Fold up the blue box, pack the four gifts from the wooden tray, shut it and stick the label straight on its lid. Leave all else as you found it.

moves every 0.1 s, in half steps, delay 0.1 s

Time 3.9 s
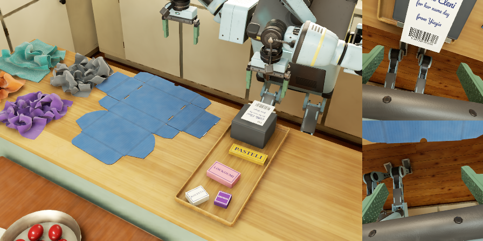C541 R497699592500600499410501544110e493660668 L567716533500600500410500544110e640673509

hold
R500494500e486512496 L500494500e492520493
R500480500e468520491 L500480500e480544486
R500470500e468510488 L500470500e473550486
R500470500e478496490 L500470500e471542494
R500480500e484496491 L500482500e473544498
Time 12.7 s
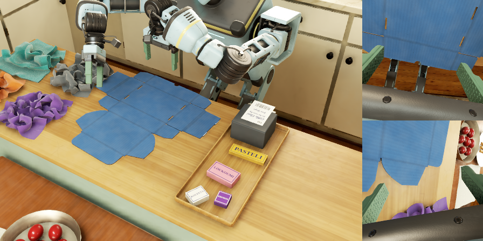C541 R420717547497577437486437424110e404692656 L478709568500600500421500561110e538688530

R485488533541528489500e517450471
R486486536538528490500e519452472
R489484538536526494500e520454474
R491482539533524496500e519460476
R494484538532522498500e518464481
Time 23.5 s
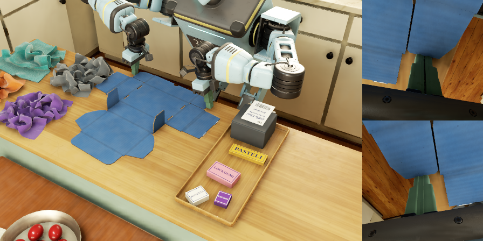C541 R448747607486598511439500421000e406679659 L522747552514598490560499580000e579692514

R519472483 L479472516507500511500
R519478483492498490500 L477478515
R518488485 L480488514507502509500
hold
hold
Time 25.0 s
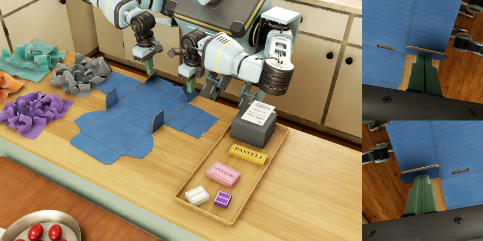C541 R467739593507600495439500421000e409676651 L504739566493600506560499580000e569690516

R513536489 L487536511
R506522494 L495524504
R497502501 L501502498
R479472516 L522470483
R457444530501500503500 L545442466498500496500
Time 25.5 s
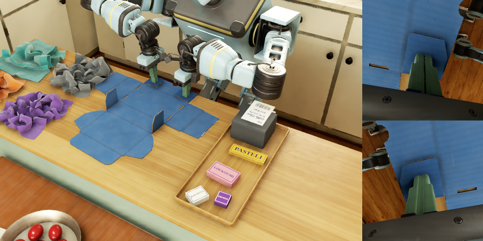C541 R470745591508600494439500421000e409679646 L500746569492599506560500580000e565694516

R436448534504500505500e488478572 L565446452493500491500e569466490
R424470523506498506500 L574468441491500488500e576474494
R428492481502500501500 L569492429494500487500
R443504439496500495500 L559504419493500489500
R479512413493500491500 L542510409493500489500
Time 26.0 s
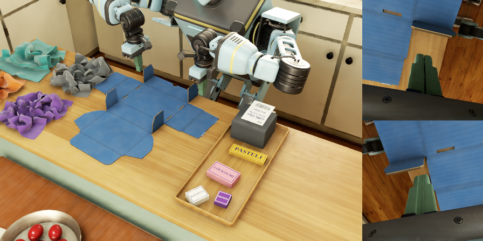C541 R455735596505600496440500420000e406677660 L515736557498600501561500580000e584688514

R514514406492500490500 L525512403494500490500
R530514402492500490500e520504423 L518514399493500491500
R536516403492500490500 L518516402492500490500
R538526411492500490500 L516528414492500490500
R536540424491500492500 L513542431493500491500
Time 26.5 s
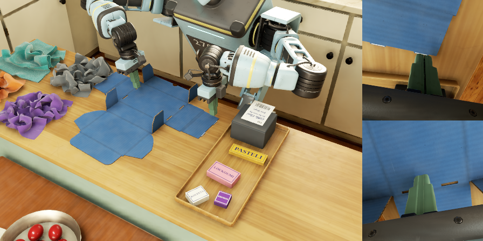C541 R455739570515598490440501420000e410681643 L524739529507600495561499580000e595692514

R523552453494500494500 L507546460494500494500e503512499
R509554484497500498500 L501538487
R501534498e498512499 L497522501
hold
hold
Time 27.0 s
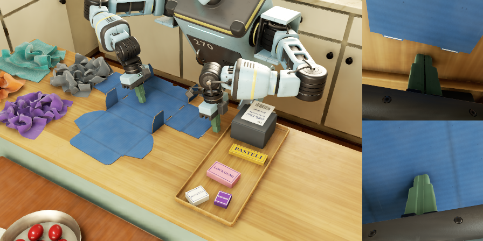C541 R460746559519597485440499420000e413686635 L526748519511599491561500580000e596695514

R502536501 L484508507
L472506512
R504536498 L468506516
R506536497 L470504515
L481500509
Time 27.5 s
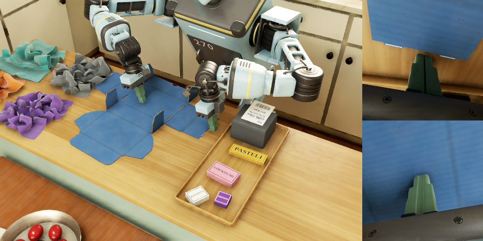C541 R460746559518597485440499420000e413686634 L523748521512599491560500580000e592695514

L485494505502500504500
L484484507504500505500
L482474508505500508500
L481472509505500508500
L480476511505502508500
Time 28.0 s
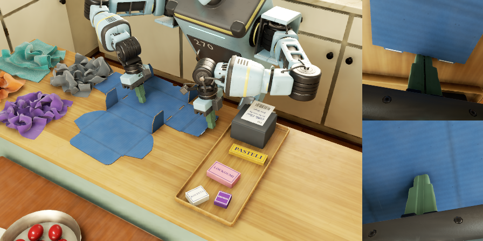C541 R460746559518597485440499420000e413686634 L522745522513599491560500580000e591694514

L481488509505502508500
L484498507
hold
hold
L469484517511500513500
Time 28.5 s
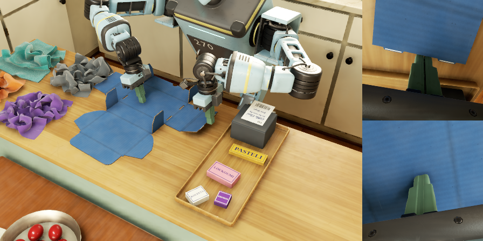C541 R460746559517597485440499420000e413686634 L521741522510599492560500580000e591692514

L452466530517500522500
L436470541520502528500e488494500
L432492544520502526500e487500499
L447504534517500522500e489514498
L463514523513498517500e497518498
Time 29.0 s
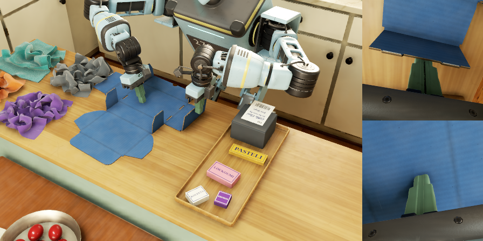C541 R460746559518597485440499420000e413686634 L509735531493600506561500580000e589691514

L486528508505500508500
L503538495498500496500
L520544482491500488500
L527542474487500483500
L518540481488500481500
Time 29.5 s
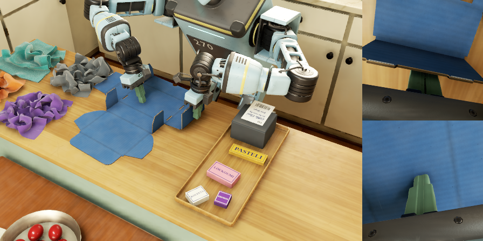C541 R460746559518597485440499420000e413686634 L509742532492600506560500580000e589695514

L505536491489500484500
L492522502
L486506508498500496500
L480506511
L480502511
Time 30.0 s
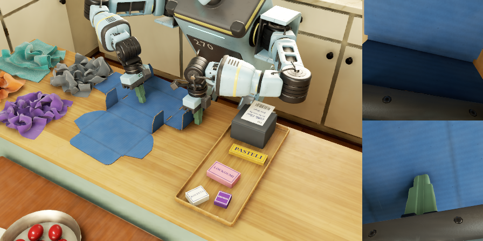C541 R460746559518597485440499420000e413686634 L510748531503600497560500580000e584696513

L482486510
L484468507
L483464509
L481470509e489476503
L476466514504502505500
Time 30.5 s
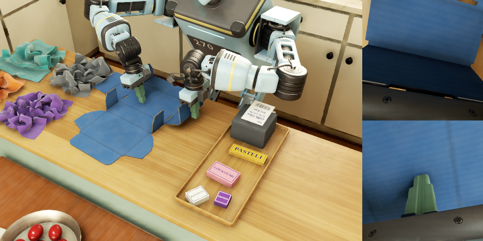C541 R460746559518597485440499420000e413686634 L507741533504600497560500580000e580693514

L467460520505500508500
L457464526504500505500
L456472527
L484494507502500501500
L518514481
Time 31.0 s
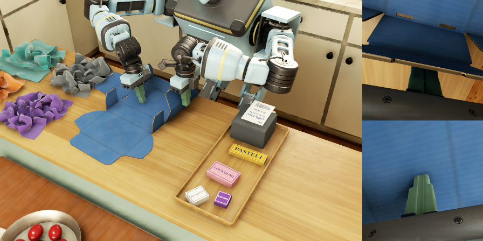C541 R460746559518597485440499420000e413685634 L499733539501600499560500580000e572688515

L539524465
L542522464
L541510466502500501500
R506534497 L542500464503500502500
R505528496 L542496464502500504500e556498500
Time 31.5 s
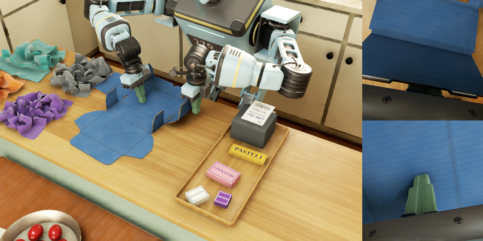C541 R460746559518597485440499420000e413685634 L508736532500600500560500580000e583692514

R504522498 L539490465502500504500
R504516498 L531456472503500502500
R503510499 L517422482503500502500
L508406491502500504500
R504510498 L502410497502500504500e500460507
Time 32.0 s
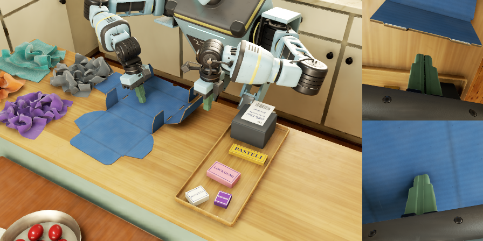C541 R460746559518597486440500420000e413686634 L518724524496600503560500580000e595689515

R516510489 L500444500
R529510478
R537510473
R540510472e523496465
R539510474
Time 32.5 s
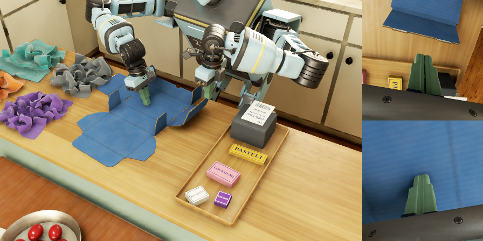C541 R465746555518597486440500420000e416686630 L518714524495600504560500580000e594683516

R535510476
R524510484
hold
hold
hold
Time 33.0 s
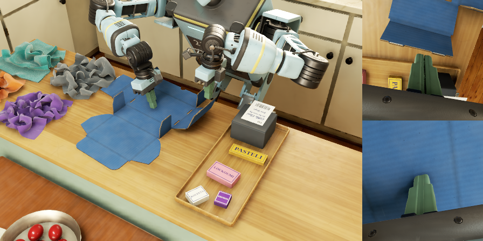C541 R471746551519597486440500420000e420685624 L518714524495600504560500580000e594683516

hold
hold
L500502496
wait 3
R488480516504502505500 L462516513504500505500
R471454534510502511500 L426530526507500509500
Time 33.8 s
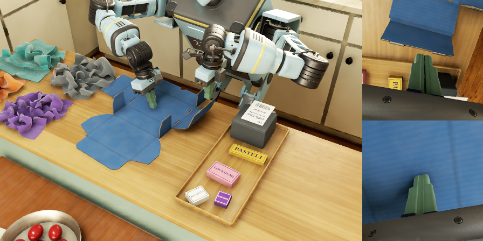C541 R471746551519597486440500420000e420685624 L518714524495600504560500580000e594684516

R451448552509500512500 L416532541507500509500e439506497
R440464567509500512500 L418528552507502509500
R434474573511500513500 L421528556507502509500
R431480571511500513500e477478558 L424530555507500509500
R428480567511500513500 L426530554506500510500
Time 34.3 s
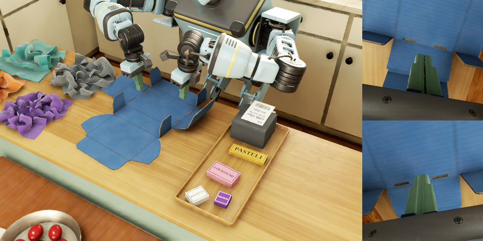C541 R456735567506600495439500421000e415678635 L495723537487599511561499579000e578686515

R425482567511502513500 L428534555506500510500e442514508
R425484567512502512500 L437548549507502509500e451522508
R425484567512500514500 L446566540507502509500e462536505
R426484566512500514500 L451576536507500509500
R430484559511500513500 L457574533507500509500
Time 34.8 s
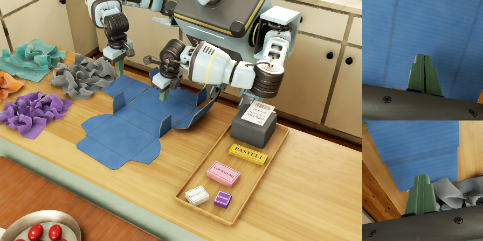C541 R438731584495600504439500421000e409674652 L479734549480597516562499579000e563693517

R457492537 L472570523503500506500
R486498512 L490560508
L500536500
R499502497 L500536500
hold
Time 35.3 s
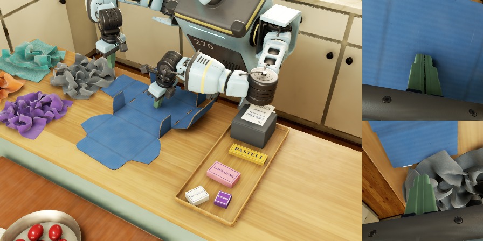C541 R428728592489599508439500421000e407675660 L473746554474595518561501579000e559701518

hold
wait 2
R496502495
R494502494
hold
hold
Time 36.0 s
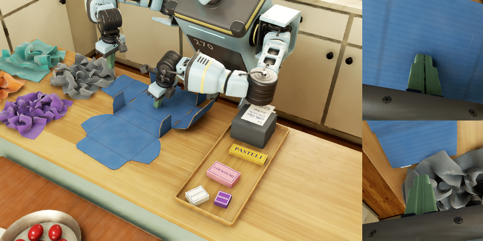C541 R428729592489599508439500421000e407675660 L473746554474595519561501579000e559701518

hold
R504534474495500492500e498510492
R510564455489500484500e495528481
R508580458488500481500e490542489
R501578470487500483500e488542505
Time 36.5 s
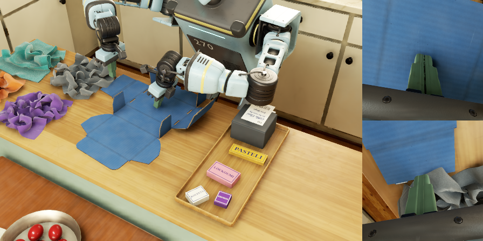C541 R430738586496600503439500421000e407678658 L473746554474595519561501579000e559701518

R488552493490500489500e490530517
R477522512
R466506522
R459506529
R460504532504500505500
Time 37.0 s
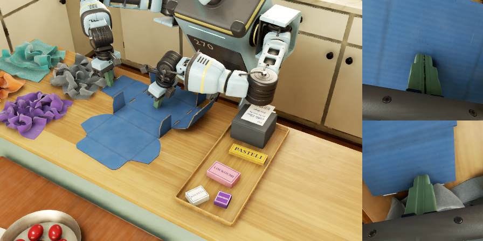C541 R425746588502600498439500421000e404685662 L473746554474595519561501579000e559701518

R465504533508500510500
R481508521514500515500
R499512509517500522500
R504510500511500516500
R504510500507500504500
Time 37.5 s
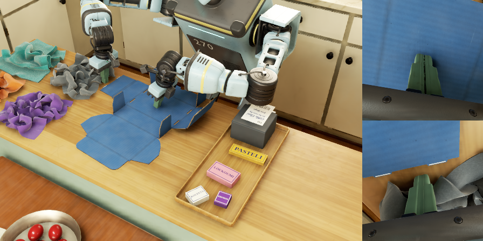C541 R420747594489599507438498421000e404684664 L473746554474595519561501579000e559701518

hold
hold
R520510502
R534508501e503492490
R537508496 L496536502
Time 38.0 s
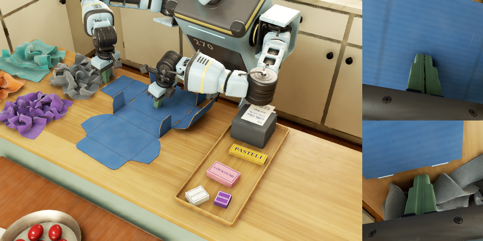C541 R421747594487599508438498421000e404683662 L473746554475595518561501579000e559701518

R527508490 L495536504
R515504490
R511496490
R513486489497500494500
R514474488495500492500
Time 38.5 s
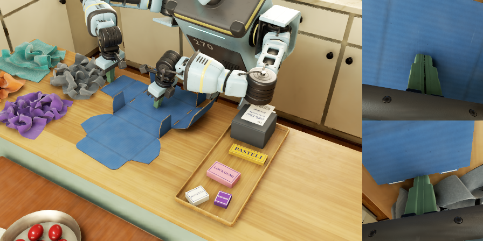C541 R425747594487599510438499421000e405682660 L473746554476595518561501579000e559701518

R515474486496498491500
R518478485496498491500
R515488486
hold
hold
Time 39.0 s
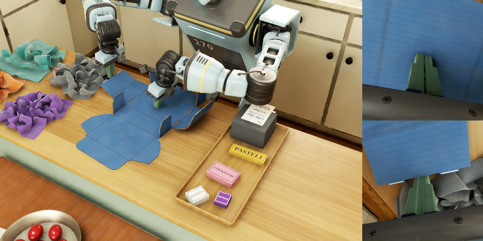C541 R426740593490599508438500422000e406680661 L473746554476595518561501579000e559701518

hold
R525486478489498487500
R542468464481500477500
R556472452480500472500e502494497
R557490450483500474500
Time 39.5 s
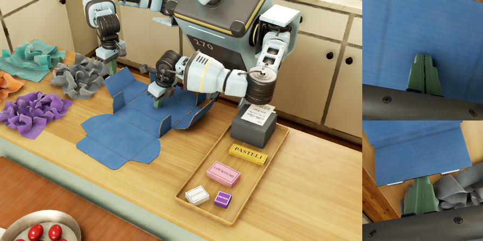C541 R430736590496600502438499421000e406680662 L473746554476595517561501579000e559701518

R546504457483500478500 L495536504
R531514472487500483500
R512526488495500492500
R495538501502500501500
R476544514509498512500
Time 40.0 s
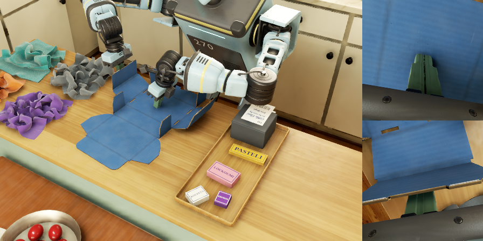C541 R440737582512599491438500421000e405682659 L473746554475595518561501579000e559701518

R467544520515500518500
R476540514515500518500
R491536504512500514500e506494474
R503522495507500509500
R510508487502500504500
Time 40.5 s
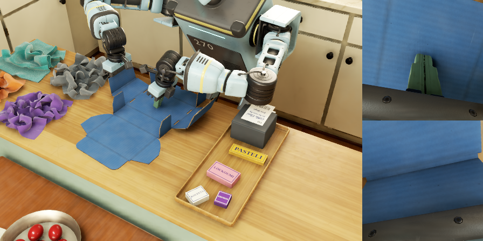C541 R436747586498600502438500421000e406683656 L473746554475595518561501579000e559701518

R517508482
R518504481
R514488485
R510470487
R511466486
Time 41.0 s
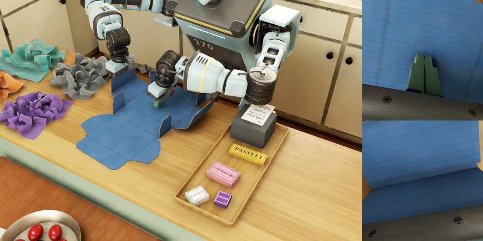C541 R438746584496600502438500421000e407682651 L473746554476595518561501579000e559701518

R511472486
R516466481498500496500
R524460475495500492500
R534462466e517476471
R536472466e521474464
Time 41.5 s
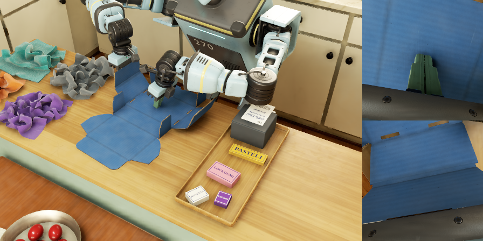C541 R443736580499600501438500421000e409678649 L473746554475595518561501579000e559701518

R509492489
R475514515
R457524530
R454522531
R454512531499500497500
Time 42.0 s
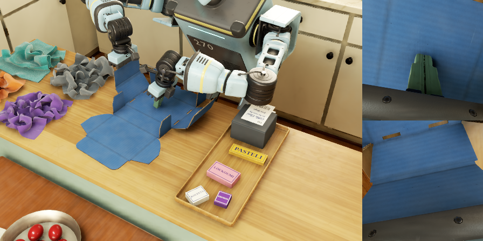C541 R442735581500600500438500421000e409677649 L473746554475595518561501579000e559701518

R456502532498500496500
R454496531498500496500e488506551
R458496528498500496500e492500549
R472498516e495502532
hold
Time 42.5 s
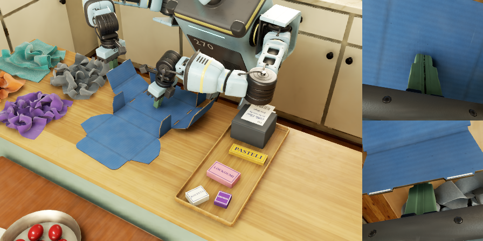C541 R431735589503600497438500421000e405680663 L473746554475595518561501579000e559701518

hold
hold
R509466519500500500540 L496518502503502499540e500502500
R525430540501500498540 L499502502503502499540
R539418548499500497540 L499498502502500501540
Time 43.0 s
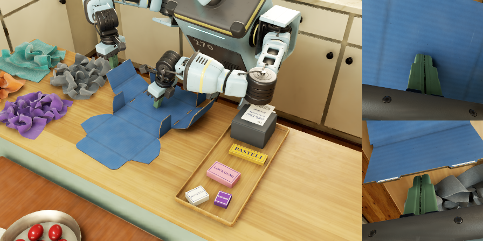C541 R432732591503600498438500421000e405679666 L473746554476595519562500579000e559700518

R551428544499500497540 L499498502502500501540
R575454526498500499540 L500500500500500500540
R595486507501500498537 L501500498500500500540
R603508491501500498500e510484439 L501500498500500500540
R598520479 L501502498500500500540
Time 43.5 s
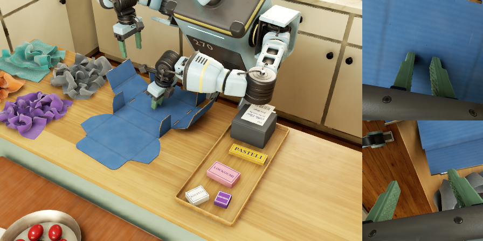C541 R452717600504600497438500421079e407672668 L472746554476595519562500579031e559700518

R584538464499500497500 L500514500500500500540
R568558456 L500526500500500500533
R543582467e507522441 L503530502
R518592485e499532467
R504572498
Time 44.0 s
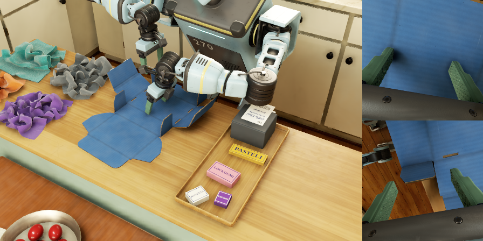C541 R469730592505600497438500421080e411672648 L472746553475595520561500579084e559700518

R498540499
R492518493
R488504486
R484486479
R478474471
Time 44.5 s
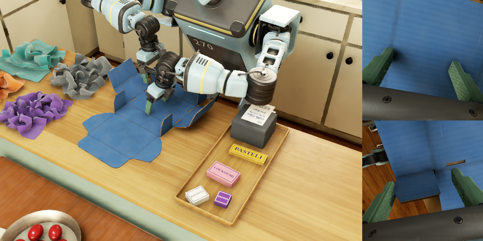C541 R469740591506600497439502421083e410678645 L472746553475595520561500579084e559701518

R471468462
R464468455
R459476448e505488496
R455486446
R455500446
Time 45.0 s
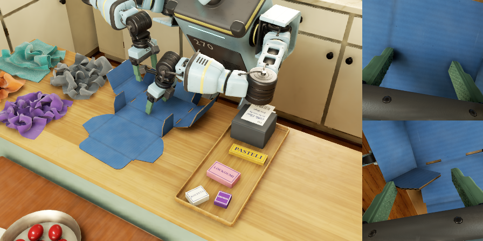C541 R463731582507600498439503421082e411675644 L472746554475595519561500579084e559701518

R458512450 L503522506
R463520457 L503490506
R472522469 L504450505
R484518484 L502414501
L505410503e500446504
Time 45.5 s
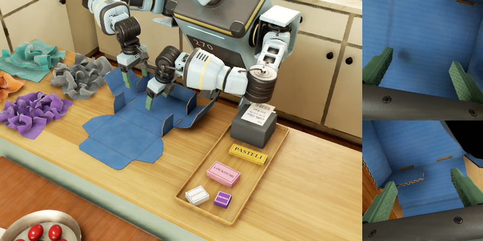C541 R455731572507600498438503421081e412677640 L473739554476595519562500579086e559698518

L519430523
L535456544
L547484558
L550504562
L536538545e516514493
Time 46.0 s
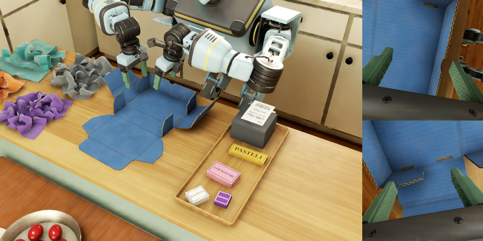C541 R455731571507600498439503421081e412677640 L482726565476595519562500579086e561689518

L521564524e511528493
L507550509e505520496
L499518502
L498502499
hold
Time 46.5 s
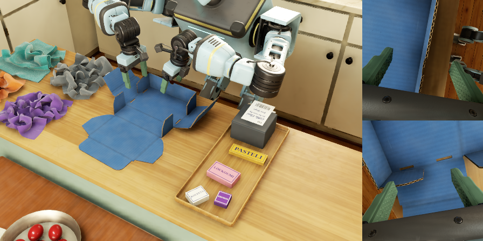C541 R455731571507600498439503421082e412678640 L486735570476595519562500579086e563693517

L498504496500500500460
L496514500500496500460
L494526503500492500460
L495520501500494500460
L496508500502498501460
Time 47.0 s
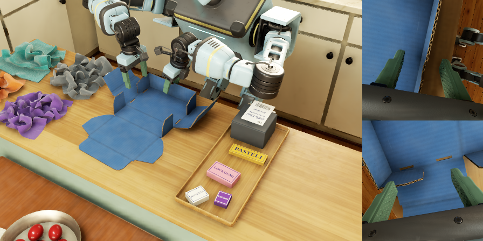C541 R455731571507600498439503421082e412678640 L486739571475595518559500581046e563694517

L498502499502500501461
R491510492
R476486474e508488491
R458462452497498505500e515480483
R451464434497496505500e522486467
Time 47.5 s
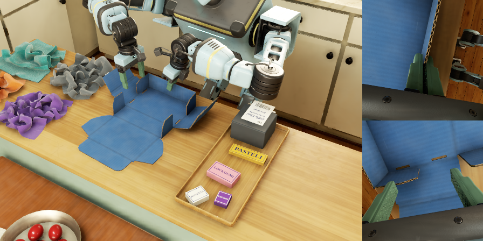C541 R451729568506600498439502421080e413677639 L485739570475595519559500581003e563694517

R445486424e525500454
R443512423500498504500
R449530433501498503500
R470562461501496503500 L500506500
R490582489501496503500 L500508500
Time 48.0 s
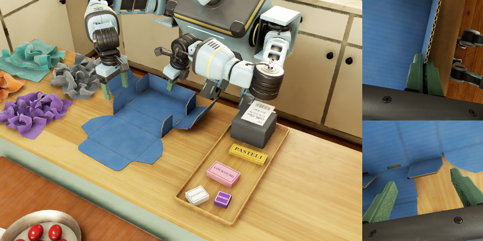C541 R438730549504600498441501420080e419678627 L485739570474595518559500581003e563694517

R504560509e491522504 L500512500
R510522515e492498514 L500516500
R513490517
R514476520
R520466526
